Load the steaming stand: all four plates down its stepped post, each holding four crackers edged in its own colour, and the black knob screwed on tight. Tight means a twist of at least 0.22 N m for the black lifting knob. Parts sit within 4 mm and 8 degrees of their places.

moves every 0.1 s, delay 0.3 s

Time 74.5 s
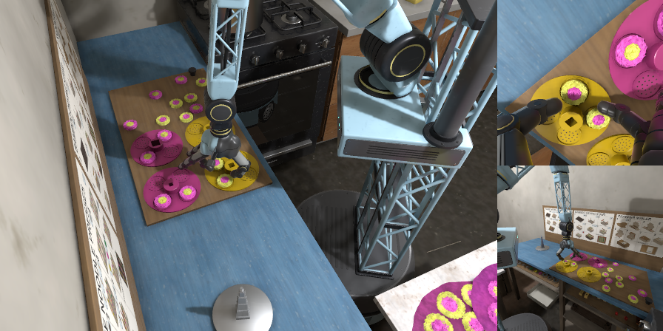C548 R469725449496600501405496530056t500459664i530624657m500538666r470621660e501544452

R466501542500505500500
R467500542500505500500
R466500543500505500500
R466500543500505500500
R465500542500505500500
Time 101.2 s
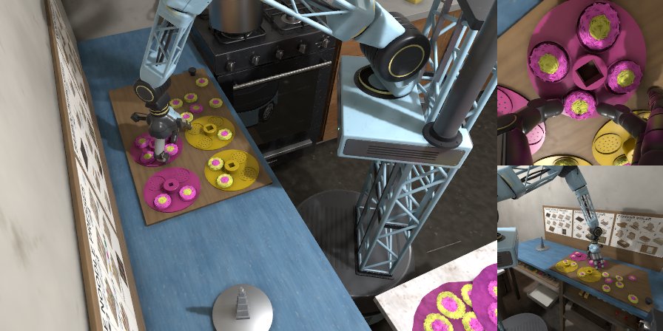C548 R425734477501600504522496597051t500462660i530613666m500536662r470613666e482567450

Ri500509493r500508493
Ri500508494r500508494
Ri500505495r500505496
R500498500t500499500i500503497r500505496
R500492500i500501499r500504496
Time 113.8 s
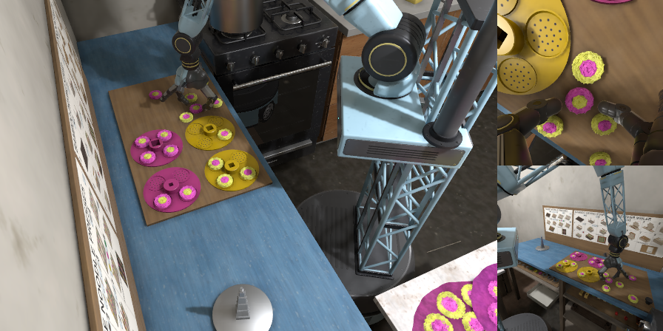C548 R442734534498600501408498538057t500459664i530624657m500539666r470624657e495562517

Rt500500501
R500502500
Rt500502498m500498497
R500505500t500505495m500495494
R500507501t500505495m500495495
R500507501m500495497
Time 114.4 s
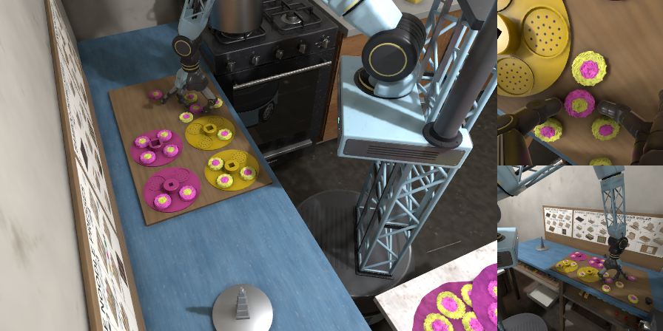C548 R442735534499600501407498538056t500459663i530624657m500539666r470624657e494563517

R500506500t500500503m500499500
Rt500499505i500496503m500498500r500498502
Ri500494505r500496503
R499504500i500494505m500497499r500495504
R499502500t500501501i500495504m500497498
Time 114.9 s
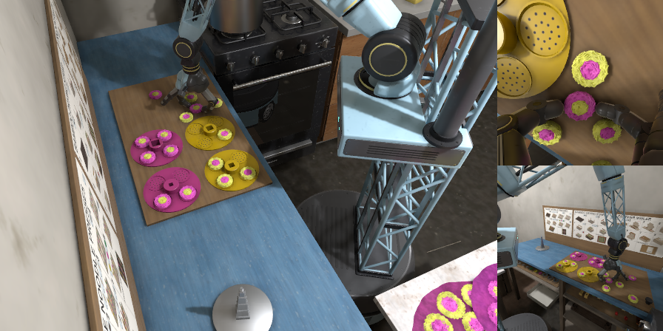C548 R442736534498600501407498538049t500462658i530623658m500535661r470624658e494564517

R499497500i500495504r500494504
R500490499
R500479494i500497503r500495504
R500471486501499500500
R498475469501496500500
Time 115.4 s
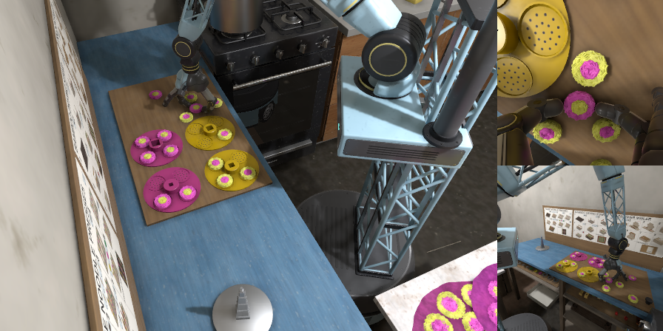C548 R442735534498600501407498538049t500462661i530616664m500534660r470616663e495563517

R497484454500492500500t500502499i500501499m500498500
R497493445500490500500
R497497444500489500500
R497500443500489500500i500499500
R496500443500489500500
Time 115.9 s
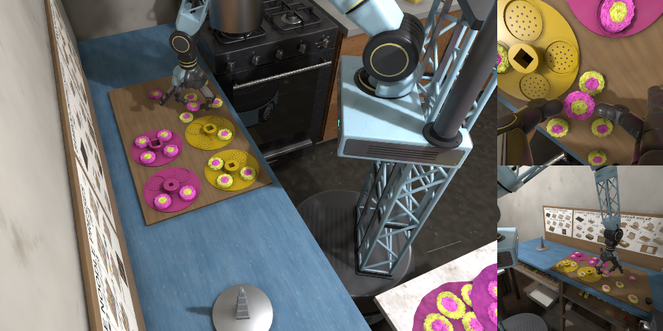C548 R441724520498600501405497531049t500462661i530614666m500534660r470613666e497554504

R497500443500489500500
R497500443499489500500
R497500443499489500500
R497500443500488501500
R497501443500488501500
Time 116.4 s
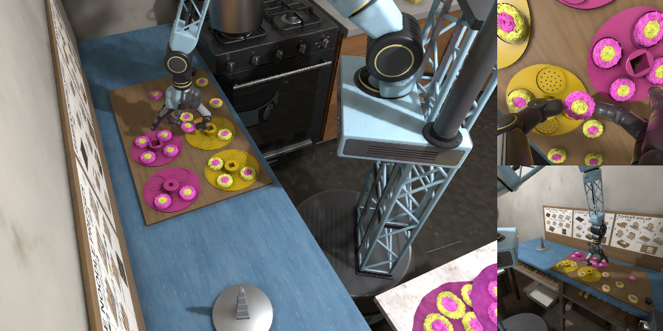C548 R439724487497600501400497509049t500462660i530613665m500534660r470613666e493552487

R497502445500489500500
R497504453499492500500
R498505461499495500500
R499506473500497501500
R499505483
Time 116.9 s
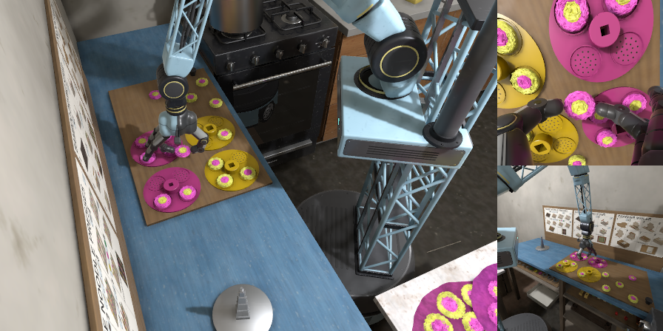C548 R438725461496600500400496491049t500462660i530614665m500534660r470613666e491553470

R500503492
R500501497499500500500
R500500500
hold
hold
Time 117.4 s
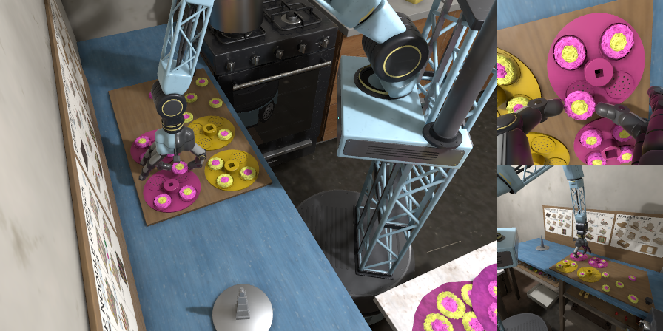C548 R437727450496600500401496487049t500462660i530614665m500534660r470613666e490555464

hold
R500504500
R499508500
R499512500
R499514500
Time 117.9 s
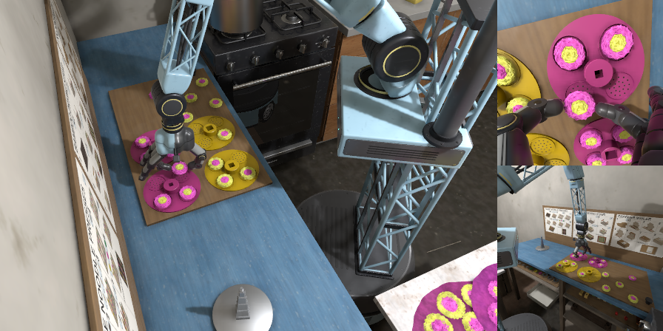C548 R437728450496600499401496487049t500462660i530614665m500534660r470613666e489555464

R500513500
R500510500501500500500i500499501m500498500
Rt500501500i500500501m500499500
R500500499500500500500t500499501i500500499m500501500
Ri500499500
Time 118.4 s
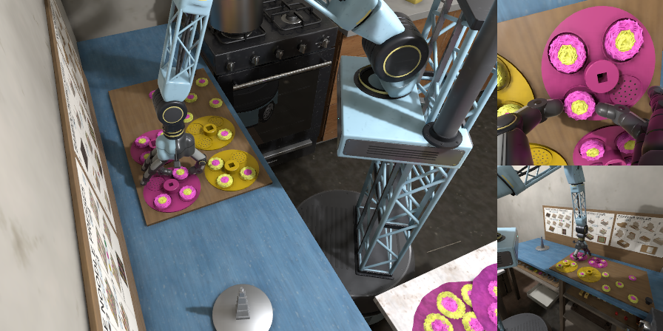C548 R437734450496600500401496487049t500462660i530613665m500534660r470613666e486560463

R500499500t500499502i500500499m500501501
R500498500t500498503m500501502
R500498500t500497505i500501500m500502505
Rt500497504i500503498m500503505r500503498
Rt500499500i500506496m500502503r500507495
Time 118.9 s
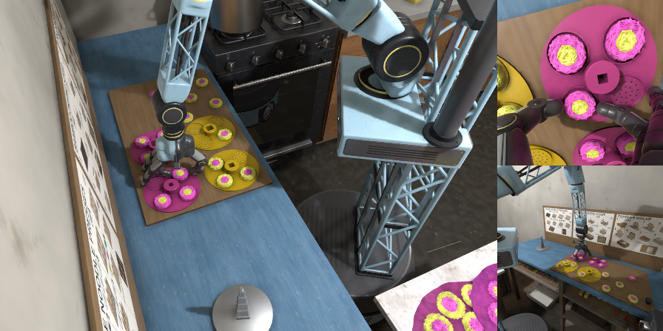C548 R437734450496600500401496487052t500461662i530613665m500536662r470613666e486559463

Rt500500499i500506495r500507495
Rt500500498
R500499500
R500493500t500498500r500502498
R500486503t500499501i500502499r500503497
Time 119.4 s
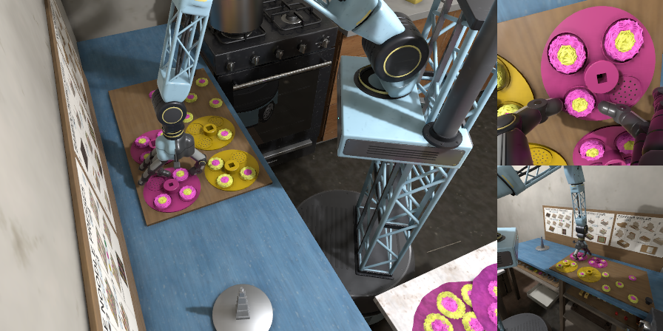C548 R437733450496600500401496487056t500460664i530620661m500539666r470620661e486559463

R500480514500499500500i500503498r500505496
R500479528i500503498
R499485543500498500500e508490538
R499494552500496499500i500501499e505496545
R499499556500494499500
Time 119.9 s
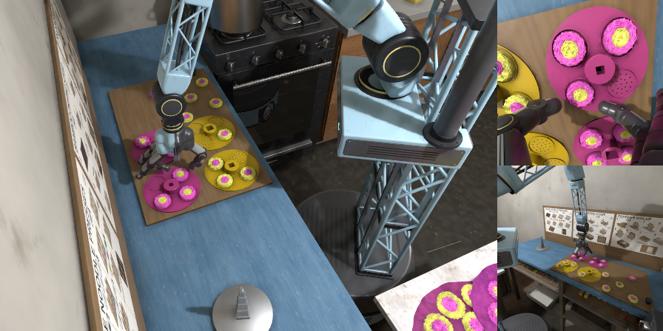C548 R436726455496600500401496486057t500459664i530624658m500539666r470623659e490554468

R499500556500494500500
R499499556500494500500
R499499556500494499500
R499500556500494499500
R499500556500494500500
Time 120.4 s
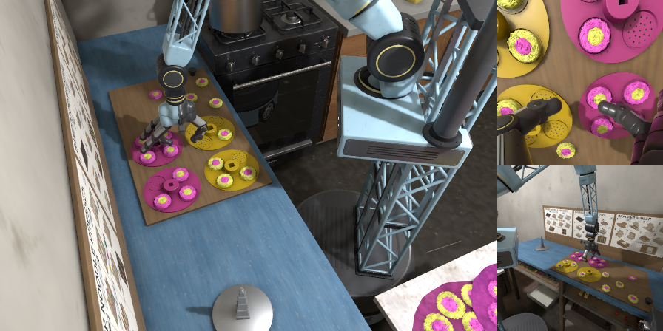C548 R436724486497600500403497475057t500459664i530624657m500539666r470624657e493553490

R499500556500494500500
R499501556500494500500
R498500556500494500500
R499500556500494500500
R499501556500494500500
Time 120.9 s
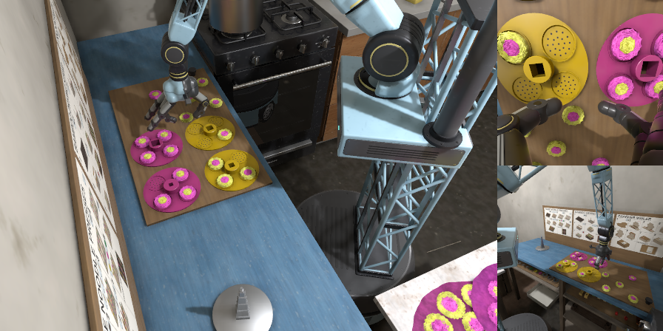C548 R435724513497600499406497465057t500459664i530624657m500539666r470624657e498557512

R499502555500494500500
R499503550500495500500
R499504543500496500500
R499505532
R500505520
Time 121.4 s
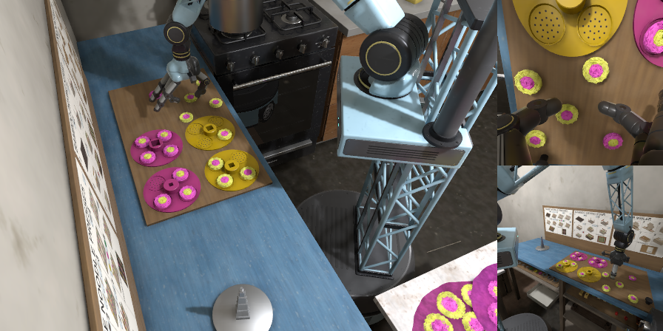C548 R435725543498600499411498455057t500459664i530624657m500539666r470624657e504563532

R500503509
hold
R500500500501500500500
hold
R500500500
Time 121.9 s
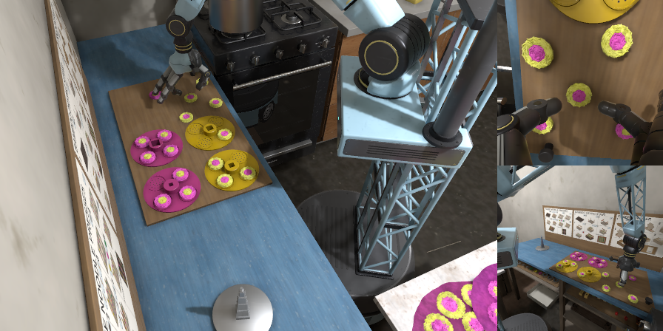C548 R435727551498600499411498454057t500459664i530624657m500539666r470624657e506567538

R500504500
R501509500
R501514499
R501517500
R500515500
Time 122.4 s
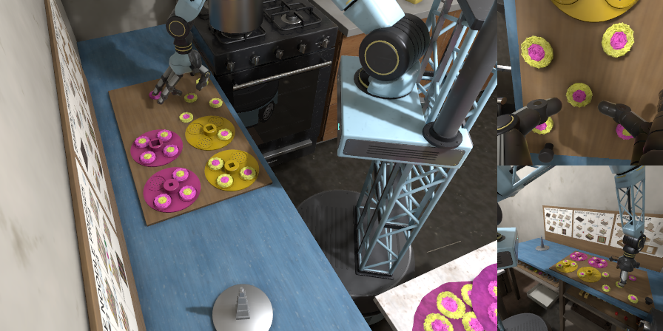C548 R435729551498600499411498454057t500459664i530624657m500539666r470624657e505568537

R500511500
hold
hold
hold
R500505500t500503495m500496495
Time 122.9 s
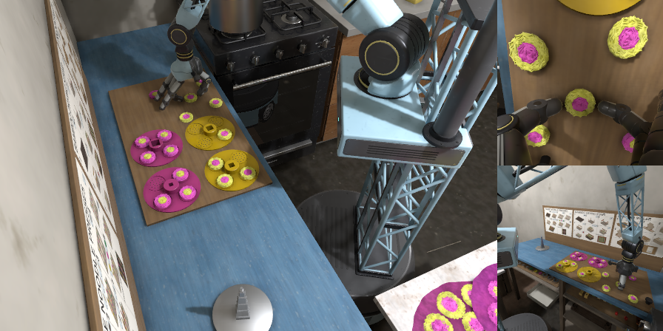C548 R435734551498600499411498454056t500459664i530624657m500539666r470624657e502571538

R500507500t500505494m500495494e500505504
R499508499m500495495e499505504
R500507499m500496498e499504503
R500505499500500501500t500498505i500499501m500499500r500499501e500503502
Ri500495504m500498501r500497503
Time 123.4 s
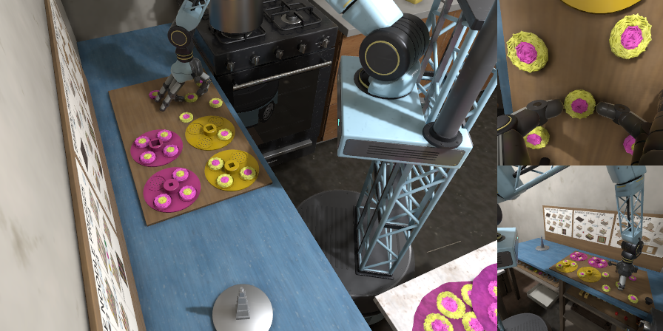C548 R435736551499600500411499454048t500463657i530624657m500534661r470624657e502573538

R500502499t500499506i500493506m500499501r500495504
R500502499t500501502i500493506m500496499
R500498499t500501500i500494505r500497502
R501491499
R503479496
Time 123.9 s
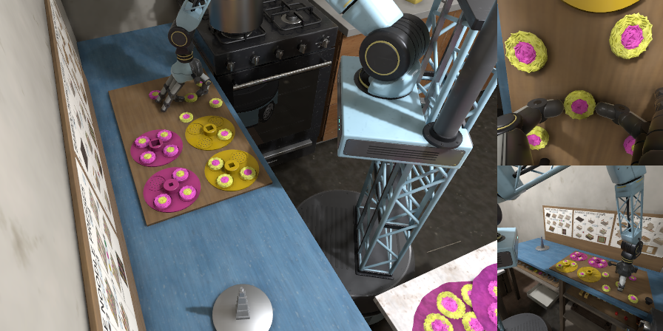C548 R435736551499600500411499454048t500462660i530618663m500534661r470616664e502573538

R507471491
R516475479
R525483467
R531492459499500500500
R533497457
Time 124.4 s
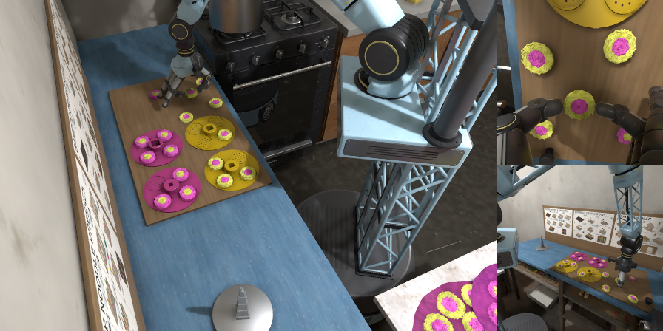C548 R438726547498600500411498454048t500462660i530615665m500533661r470613667e506563535

R533501457499500500500
R531502458
R528503464500500500500
R522505471
R516506480499500500500
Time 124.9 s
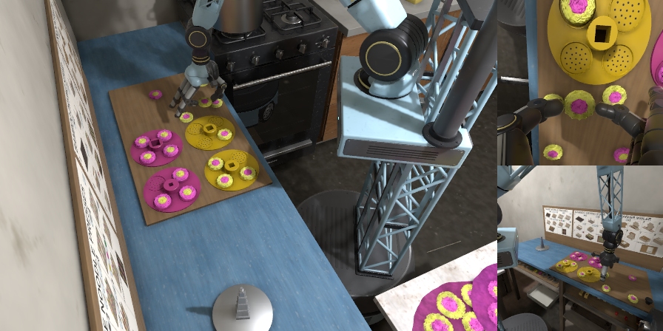C548 R456725523496600499411496454048t500462660i530615665m500533661r470613667e508552522

R510505487
R505503495
hold
hold
R500500500
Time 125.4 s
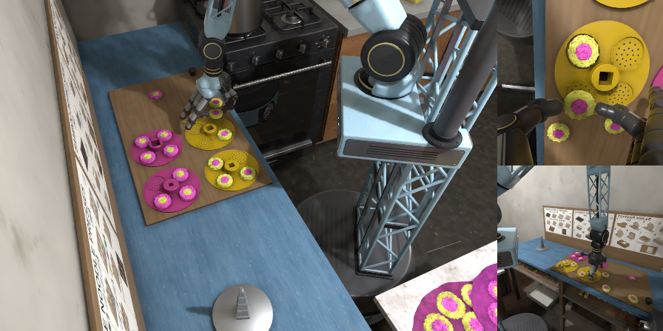C548 R462727515496600499411496454048t500462660i530615665m500533661r470613667e506550515

hold
R499504500
R498508500
R498512500
R498514499
R499513499
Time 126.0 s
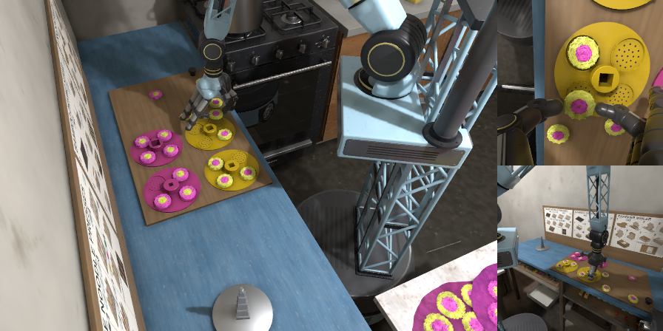C548 R462729515496600498411496454048t500462660i530615665m500533661r470613667e505551516

R500510500m500499500r500504497
Rt500501500r500502499
R500500500t500500501m500501500r500501500
Rt500499502
R500499500t500498503m500501500r500499501
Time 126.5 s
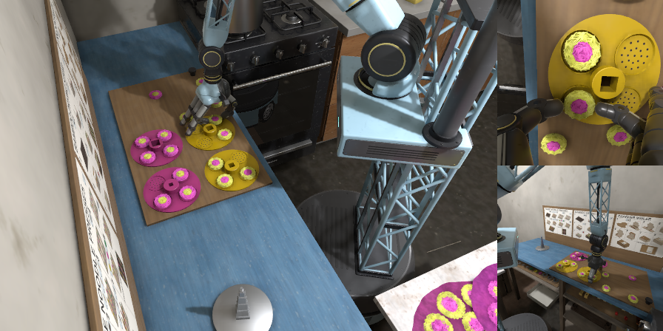C548 R461734515496600498411496454048t500463659i530615665m500534661r470613667e501555516

R501499500t500498503m500501501
R501499500t500495506m500503504
R500499500t500495505
Rt500494504
Rt500495502
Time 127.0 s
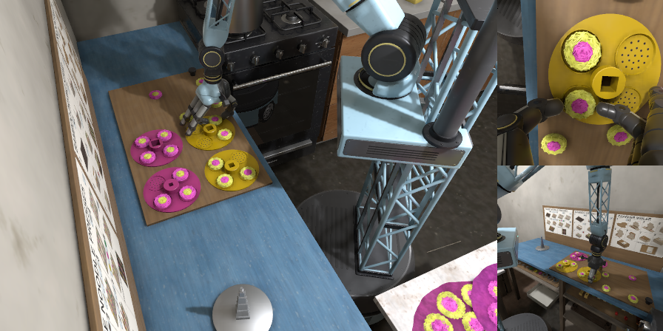C548 R461734515496600498411496454051t500462662i530615665m500536662r470613667e501555515

Rt500496500
R502502501t500497499
R501495501t500500497i500502499m500501501r500502498
R500486503t500501498i500503498r500504497
R496480515500502500500t500501500i500505496r500507494
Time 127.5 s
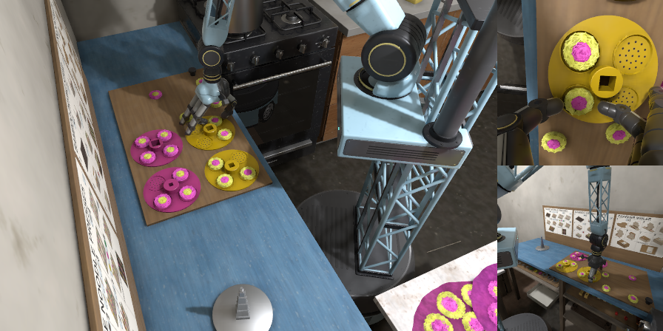C548 R461733515497600499411496454056t500459664i530615665m500538665r470613667e501555515

R492481529501505500500t500499501i500506495r500508494
R488488541501510500500r500506495
R486495547502516500500t500500501i500505496r500505496
R486499550503519500500i500503497m500499500r500505496
R487500550504519501500r500503497
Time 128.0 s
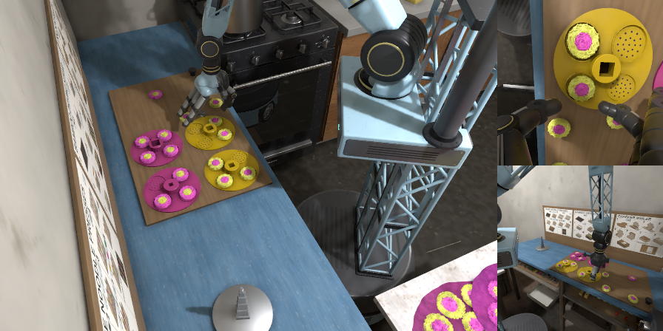C548 R458725526496600500408497460057t500459663i530621660m500539666r470619662e508551520

R487500549504519501500i500503497
R486500550504519500500i500505496r500503497
R485501550504519500500r500504496
R486502548504518500500i500503497
R487502545504516499500e491516509
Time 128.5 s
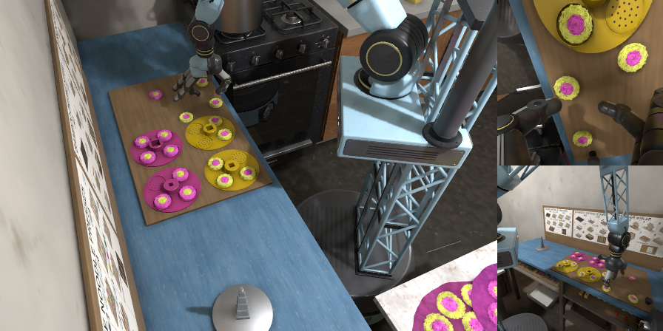C548 R451725552497600506400498494056t500459664i530622659m500539666r470622660e507556526

R488504541503513499500r500503497e491517510
R491505531502509500500e493514508
R495505519e496511506
R498503509501501500500
Rr500503497
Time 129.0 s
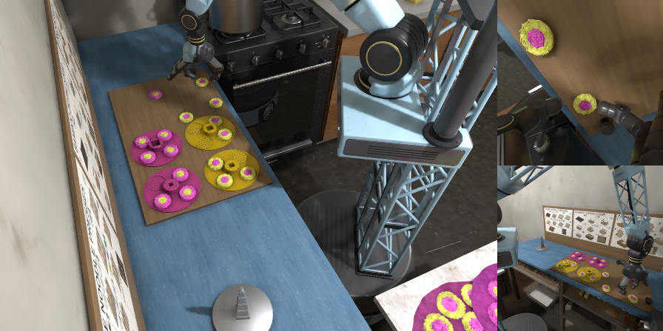C548 R445727574501599511402499521056t500459664i530625656m500539666r470621660e502564531

hold
hold
R500502501502499500500r500503497
R500506501504498500500
R500511500505496500500r500503497
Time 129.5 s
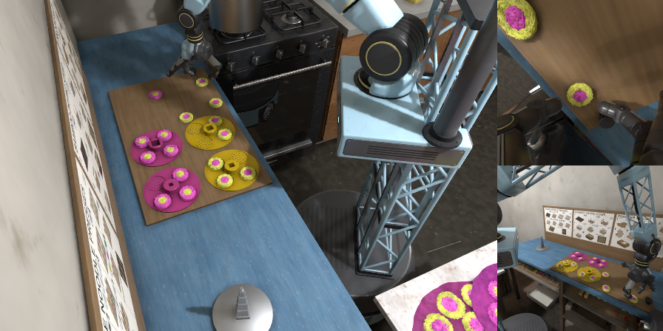C548 R444728576501599512402499522056t500459664i530625656m500539666r470620661e502566532

R500513500506496499500r500503497
R500514500504497499500r500503497
R500513499502499500500r500507494
R500508500
Rr500508493
